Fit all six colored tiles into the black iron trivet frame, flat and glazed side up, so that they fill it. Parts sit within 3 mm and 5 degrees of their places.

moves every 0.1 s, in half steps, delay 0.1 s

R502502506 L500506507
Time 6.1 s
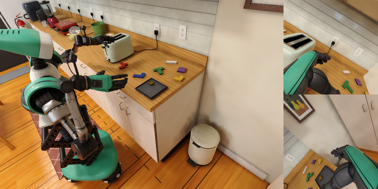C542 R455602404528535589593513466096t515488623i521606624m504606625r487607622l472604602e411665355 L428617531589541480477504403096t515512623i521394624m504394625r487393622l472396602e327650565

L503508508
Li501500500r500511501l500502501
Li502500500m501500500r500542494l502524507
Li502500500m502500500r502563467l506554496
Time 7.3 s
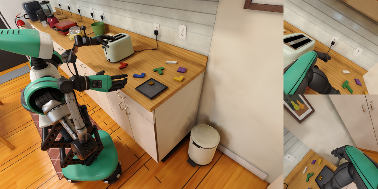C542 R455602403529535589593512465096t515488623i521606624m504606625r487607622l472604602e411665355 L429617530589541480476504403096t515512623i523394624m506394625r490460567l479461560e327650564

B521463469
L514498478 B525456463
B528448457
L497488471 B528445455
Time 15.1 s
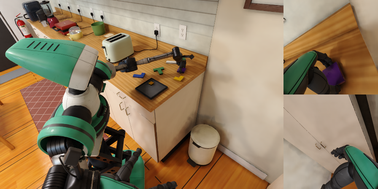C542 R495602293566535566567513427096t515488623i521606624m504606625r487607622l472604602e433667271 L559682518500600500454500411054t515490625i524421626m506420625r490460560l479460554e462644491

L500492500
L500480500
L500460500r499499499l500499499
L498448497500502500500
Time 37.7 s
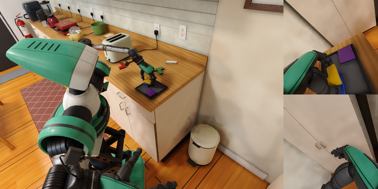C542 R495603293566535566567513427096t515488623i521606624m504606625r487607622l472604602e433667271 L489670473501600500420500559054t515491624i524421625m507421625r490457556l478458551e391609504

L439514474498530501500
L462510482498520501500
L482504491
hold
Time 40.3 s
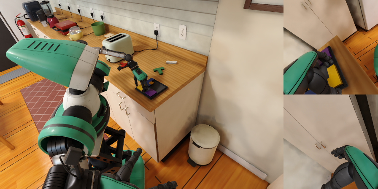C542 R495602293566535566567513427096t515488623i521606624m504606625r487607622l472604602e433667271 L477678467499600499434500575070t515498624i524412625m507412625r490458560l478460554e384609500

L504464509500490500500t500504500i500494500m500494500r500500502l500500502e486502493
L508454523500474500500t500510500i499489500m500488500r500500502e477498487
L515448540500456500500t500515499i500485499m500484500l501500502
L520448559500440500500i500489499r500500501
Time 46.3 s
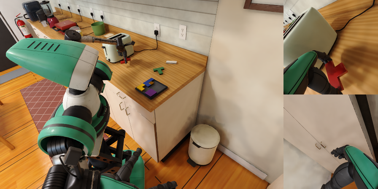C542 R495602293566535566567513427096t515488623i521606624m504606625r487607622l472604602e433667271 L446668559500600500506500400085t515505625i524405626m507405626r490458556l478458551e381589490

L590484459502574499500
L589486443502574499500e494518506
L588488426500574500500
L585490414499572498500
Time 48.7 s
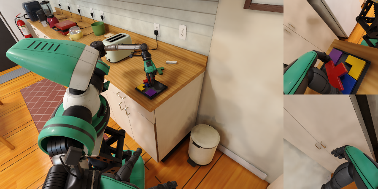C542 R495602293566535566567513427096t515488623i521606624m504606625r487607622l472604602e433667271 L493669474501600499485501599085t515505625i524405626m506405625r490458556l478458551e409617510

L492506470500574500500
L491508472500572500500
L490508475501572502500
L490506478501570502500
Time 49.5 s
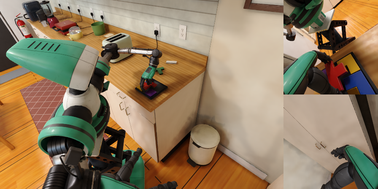C542 R495603293566535566567513427096t515488623i521606624m504606625r487607622l472604602e433667271 L489672464500600497572502569085t515506625i524405626m506405625r490457556l478458551e433623509

hold
hold
L498506501502500499500
L498514501502500496500
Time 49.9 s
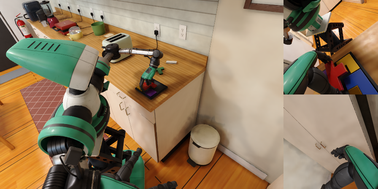C542 R495602293566535566567513427096t515488623i521606624m504606625r487607622l472604602e433667271 L489672464499600498575502566085t515506625i524405626m506405625r490457556l478458551e435624509

L497516499
L498514501502500499500
L500510500502500499500
L500510500
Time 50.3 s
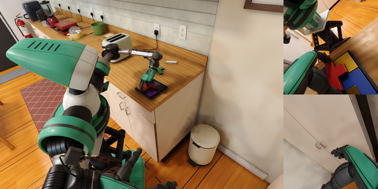C542 R495602293566535566567513427096t515488623i521606624m504606625r487607622l472604602e433667271 L489675464501600499575500566085t515506625i524405626m506405625r490457556l478458551e434624509

L499510498
L500510500
L500506500
hold
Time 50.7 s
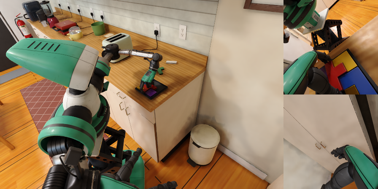C542 R495602293566535566567513427096t515488623i521606624m504606625r487607622l472604602e433667271 L489677464501600499575500566085t515506625i524405626m506405625r490457556l478458551e434624509

hold
Lt499493501i500504500m500504500
L500502500503500501500t500499500i500499500m500500501
Lt500501500m500499500
Lt500501500i500498500m500498500
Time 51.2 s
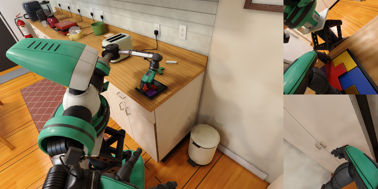C542 R495603293566535566567513427096t515488623i521606624m504606625r487607622l472604602e433667271 L489677464501600499575500566086t514507624i524405625m506405625r490457556l478458551e434624509

Lt500501500i500498500m500497500
Lt500502499i500497500m500496500
Lt500503499i500497500m500494500
Lt500501500i500498500m500494500
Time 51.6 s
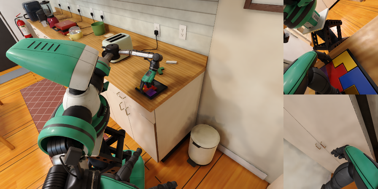C542 R495603293566535566567513427096t515488623i521606624m504606625r487607622l472604602e433667271 L489677464501600500575500566090t514509624i524402626m506404624r490457556l478458551e434624509

Lt500499500m500494500
Lt500498501m500499500
Lm500501500
hold
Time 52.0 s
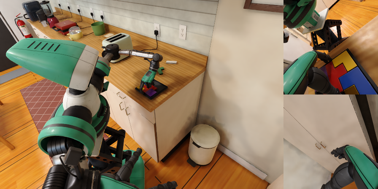C542 R495603293566535566567513427096t515488623i521606624m504606625r487607622l472604602e433667271 L489678464501600500575499566095t514509624i524400626m506398625r490457556l478458551e434624509

hold
L500486500
L501474504500496500500t501497500i500502500m500504501r500503510l501503508
L505468518500484500500t501492500i500508500m500510501
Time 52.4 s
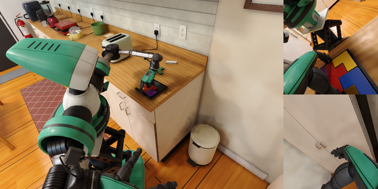C542 R495603293566535566567513427096t515488623i521606624m504606625r487607622l472604602e433667271 L489677464501600500575499566093t514508624i524400626m506399625r490457556l478458551e434624509

L512468535500470500500t500488500i500511500m500513501
L521470556500452500500t500488500i500511500m500512500
L528478570498438501500t500488500i500511500m500512500
L534482576498430501500t500488500i500511500m500512500
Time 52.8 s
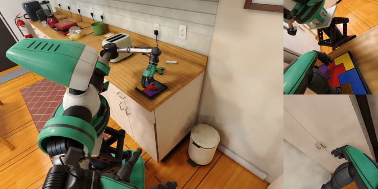C542 R495603293566535566567513427096t515488623i521606624m504606625r487607622l472604602e433667271 L491670471501600501560499580070t515497624i524411626m506412626r490460566l479461559e430622510

L536486575500428500500t500489500i500510500m500505500
L537486569502430499500t500497500i500505500m500505500
L537488566501430497500t500497500i500503500
L538490564499428498500t500501500m500501500
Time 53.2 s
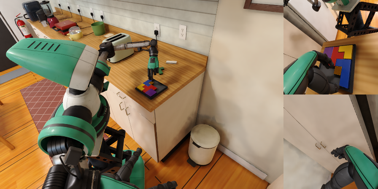C542 R495602293566535566567513427096t515488623i521606624m504606625r487607622l472604602e433667271 L499667487500600500513500599046t515484624i524423626m506422626r490460566l479461559e424620510

L538492561499428498500t500495499i500504499m500502499r500499499e479500502
L540494560502430499500t500499500i500501500m500501500r500499500e482504502
L539494558502430499500t500497500i500502500m500502500
L539494558501430497500t500500501i500499500m501500500r500500501
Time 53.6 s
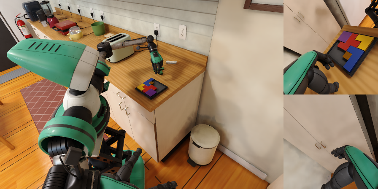C542 R495603293566535566567513427096t515488623i521606624m504606625r487607622l472604602e433667271 L507666500500600500462500592041t515482624i524426625m506425625r490460565l479461559e420620510

L538498556499430498500i500499500
L538498554500430500500m500499500
L539500551502432499500
L536502546502436499500t500500499
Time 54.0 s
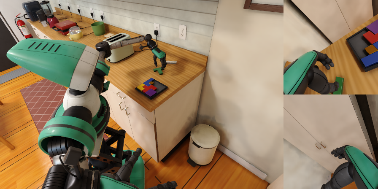C542 R495602293566535566567513427096t515488623i521606624m504606625r487607622l472604602e433667271 L515665512499600499421500562042t515482625i524425625m507425625r490460566l479461559e418619510

L532502544502438499500
L530500540502442499500
L529500536502446499500
L527502533502450499500
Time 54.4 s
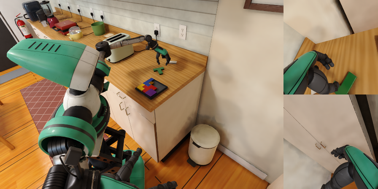C542 R495602293566535566567513427096t515488623i521606624m504606625r487607622l472604602e433667271 L522665522500600499402500521042t515482624i524425625m506424625r490460566l479461559e418619510

L527504533502452499500
L524504532502452499500
L524504532502450499500
L525504534502448499500
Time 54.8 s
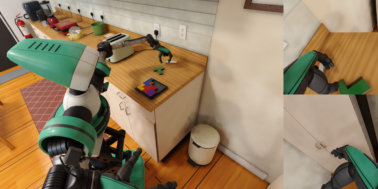C542 R495603293566535566567513427096t515488623i521606624m504606625r487607622l472604602e433667271 L528666529500600499401500484042t515482624i524425625m506424625r490460566l479461559e421620510

L525506534500448500500
L526506535500446500500
L527508540501440502500
L527508544501434502500e561512490
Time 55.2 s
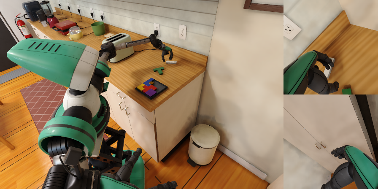C542 R495602293566535566567513427096t515488623i521606624m504606625r487607622l472604602e433667271 L533667537501600499414500448042t515482624i524425625m506424625r490460566l479461559e428622510

L528508546503432501500e569508485
L527506544503434501500
L523510538503440501500
L518508527502454499500
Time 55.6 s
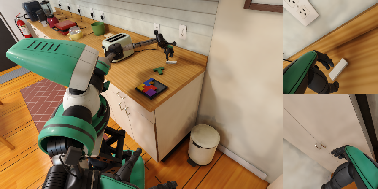C542 R495603293566535566567513427096t515488623i521606624m504606625r487607622l472604602e433667271 L538669547500600499448500415042t515482624i524425625m506424625r490460566l479461559e442624507

L511504517501472502500
L506502508501486502500
hold
hold
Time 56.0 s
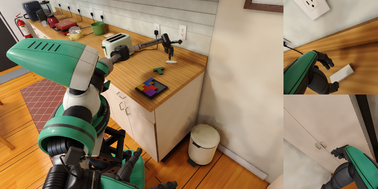C542 R495603293566535566567513427096t515488623i521606624m504606625r487607622l472604602e433667271 L541670551500600499470500405042t515482624i524425625m506424625r490460566l479461559e451626503

hold
hold
L506516501
L511534502
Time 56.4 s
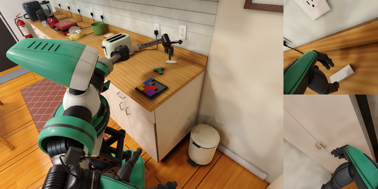C542 R495602293566535566567513427096t515488623i521606624m504606625r487607622l472604602e433667271 L541670551500600500470500405042t515482624i524425625m506424625r490460566l479461559e451626503

L513544501
L508542502
L503536501
L500528500t500498500i500503500m500503500
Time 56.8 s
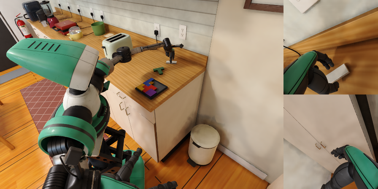C542 R496603293566535566567513427096t515488623i521606624m504606625r487607622l472604602e433667271 L543679551500600500470500405042t515482624i524425625m506424625r490460566l479461559e454628501

L500518500t500492500i500509500m500508500
L500510500t500489500i500512500m500512500
Lt500489500i500513500m500512500
Lt500490500i500511500m500511500
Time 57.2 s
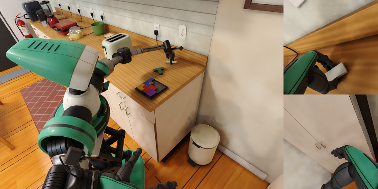C542 R495602293566535566567513427096t515488623i521606624m504606625r487607622l472604602e433667271 L543682551500600500470500405026t515475624i524433626m506433626r490460566l479461559e454629501

Lt500497499i499502499m500501499r500500499
Lt501490497i499503498m500502498r500500497l500499498
Lt502485495i498505497m500504496l501500497
Lr500500497l501500497
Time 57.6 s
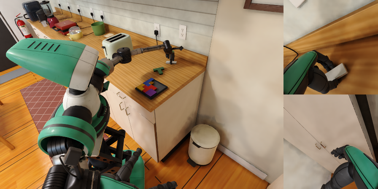C542 R495603293566535566567513427096t515488623i521606624m504606625r487607622l472604602e433667271 L543682551500600500470500405025t515475624i524435626m506434626r490460564l479461558e454629501

Lt502485496i499509497m499508497r500500497l501500497
Li499509498r500500497
Lr500500497l500500498
L500498500t501486497r500500497l500500498
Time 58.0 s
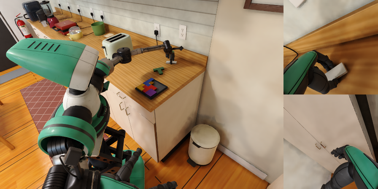C542 R495603293566535566567513427096t515488623i521606624m504606625r487607622l472604602e433667271 L543682551500600500470500405024t515474624i524435626m506435625r490460561l479461555e454630501

L500490500
L500476500m500507498r500499497l500499498
L500458500
L497448495
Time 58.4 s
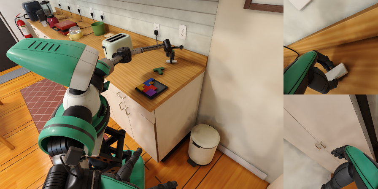C542 R496602293566535566567513427096t515488623i521606624m504606625r487607622l472604602e433667271 L543679551500600500470500405024t515475624i524435626m506435625r490459558l479460552e454629501

L493448476500502500500
L488454453501506502500t501484496r500499499l500499499
L482464430500510500500
L474472414498512501500
